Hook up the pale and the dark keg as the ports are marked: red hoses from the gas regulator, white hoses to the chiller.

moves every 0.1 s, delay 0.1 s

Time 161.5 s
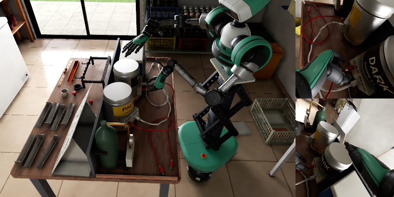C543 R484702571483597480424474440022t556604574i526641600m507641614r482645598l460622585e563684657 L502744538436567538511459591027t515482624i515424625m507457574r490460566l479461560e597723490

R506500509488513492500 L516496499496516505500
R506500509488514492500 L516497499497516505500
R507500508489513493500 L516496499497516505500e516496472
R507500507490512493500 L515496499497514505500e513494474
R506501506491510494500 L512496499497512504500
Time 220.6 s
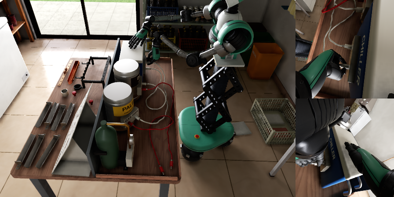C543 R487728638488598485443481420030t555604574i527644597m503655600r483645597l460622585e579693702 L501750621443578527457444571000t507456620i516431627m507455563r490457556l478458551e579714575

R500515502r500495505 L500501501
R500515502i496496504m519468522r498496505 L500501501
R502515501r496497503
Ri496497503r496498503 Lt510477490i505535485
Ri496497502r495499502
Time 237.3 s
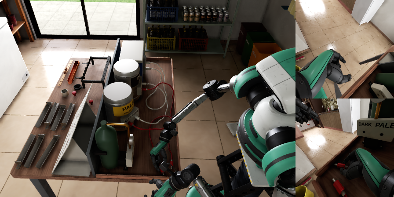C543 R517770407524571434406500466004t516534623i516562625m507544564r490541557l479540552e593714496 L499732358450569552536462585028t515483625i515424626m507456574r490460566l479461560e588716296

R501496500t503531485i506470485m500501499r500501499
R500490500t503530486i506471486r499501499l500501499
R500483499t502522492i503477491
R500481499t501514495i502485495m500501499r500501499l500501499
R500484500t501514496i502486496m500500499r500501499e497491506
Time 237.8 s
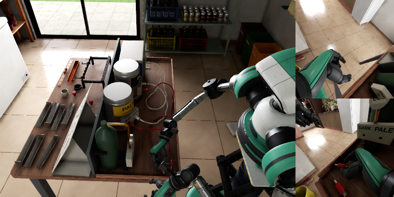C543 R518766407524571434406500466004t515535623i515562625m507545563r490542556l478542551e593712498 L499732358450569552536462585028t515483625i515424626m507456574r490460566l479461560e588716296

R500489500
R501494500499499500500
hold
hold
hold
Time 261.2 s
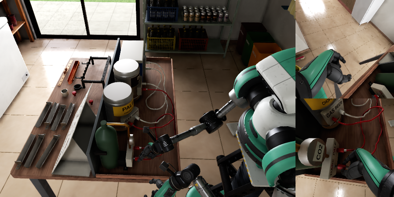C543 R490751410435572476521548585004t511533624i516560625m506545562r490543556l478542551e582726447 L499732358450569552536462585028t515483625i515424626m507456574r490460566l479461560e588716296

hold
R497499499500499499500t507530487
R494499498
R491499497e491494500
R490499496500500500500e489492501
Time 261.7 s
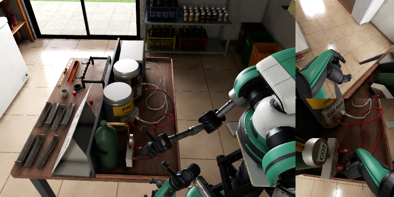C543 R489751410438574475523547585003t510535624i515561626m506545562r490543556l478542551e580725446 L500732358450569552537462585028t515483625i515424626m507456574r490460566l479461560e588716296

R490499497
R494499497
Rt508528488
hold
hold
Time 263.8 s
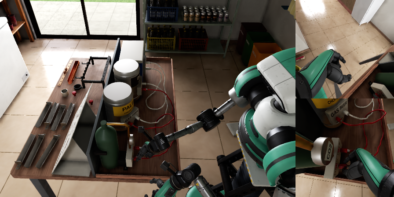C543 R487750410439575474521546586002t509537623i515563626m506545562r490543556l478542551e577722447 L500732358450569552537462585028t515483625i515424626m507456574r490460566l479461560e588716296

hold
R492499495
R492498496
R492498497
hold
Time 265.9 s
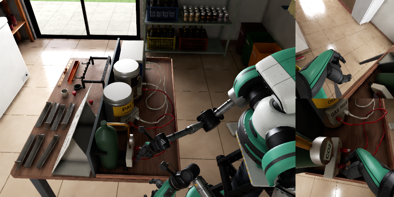C543 R487751410438574473519547586005t512534624i515564626m506545562r490543556l478542551e578723447 L499732358450569552536462585028t515483625i515424626m507456574r490460566l479461560e588716296

Rt500498500i500501500
Rt501494500i500504499m500500502r500499501l500499501
Rt502488500i500510498r500497503l501498503
Rt502486500i500514498m500499507r500498506l501498505
Ri500508500m500500506r500499504
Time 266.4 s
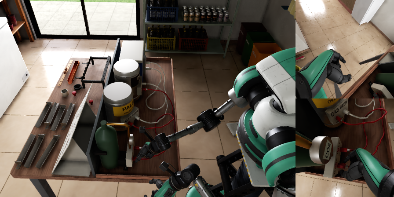C543 R487750410438574473519547586017t513526624i515571625m506545564r490540558l478540553e578723447 L499732358450569552536462585028t515483625i515424626m507456574r490460566l479461560e588716296

Rt501494501m500500506r500500503
Ri500498501m500500505r500500502l500500502
Rm500499504r500500502
Rt501500500i500499500m500499503r500500502l500500502
Rr500500502
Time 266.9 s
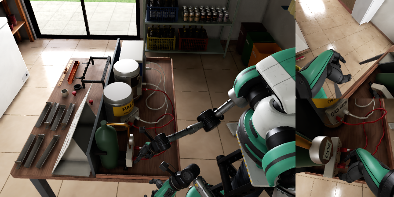C543 R487750410438574473519547586027t514518625i515576626m506543573r490540563l478539557e578723447 L499732358450569552536462585028t515483625i515424626m507456574r490460566l479461560e588716296

R503495501r500500502l501500502
R507488503r500500502
R512480507500499501500
R517474511501497502500e504504516
R520470518503492503500e506504527
R519469524504487504500
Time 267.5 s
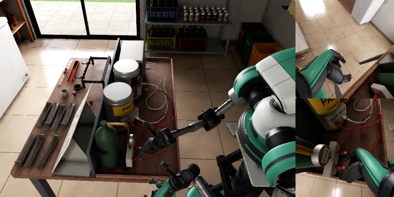C543 R492743412438573472517547587027t515518625i515576625m506543574r490540566l479539559e580725451 L499732358450569552536462585028t515483625i515424626m507456574r490460566l479461560e588716296

R513475527505484505500
R507482528505484506500
R502486529506484506500
R500487529506484506500
R498489529505483506500e514492541
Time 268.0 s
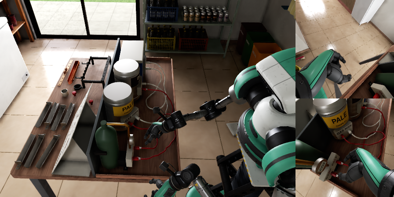C543 R498731425440571462489540591027t515518625i515576625m506543574r490540566l479539559e586725469 L499732358450569552537462585028t515483625i515424626m507456574r490460566l479461560e588716296

R495493528505484506500e515490540
R491497525504486506500
R489502521504488505500
R489504515503491503500
R492504510502494502500
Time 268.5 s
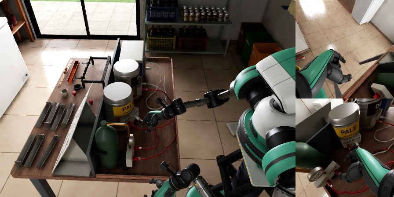C543 R495728438445569453462529587027t515518625i515576625m506543574r490540566l479539559e593721487 L499732358450569552537462585028t515483625i515424626m507456574r490460566l479461560e588716296

R495502506
hold
hold
hold
hold
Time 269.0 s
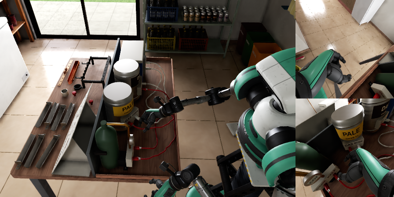C543 R493730441447569451456527586027t515518625i515576625m506543574r490540566l479539559e595720489 L499732358450569552536462585028t515483625i515424626m507456574r490460566l479461560e588716296

hold
hold
hold
hold
hold
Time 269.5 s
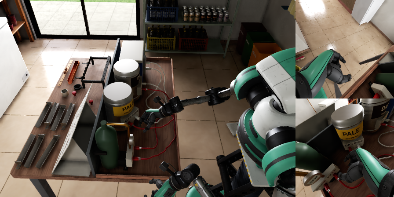C543 R493730441447569451456527586027t515518625i515576625m506543574r490540566l479539559e595720489 L499732358450569552536462585028t515483625i515424626m507456574r490460566l479461560e588716296

done
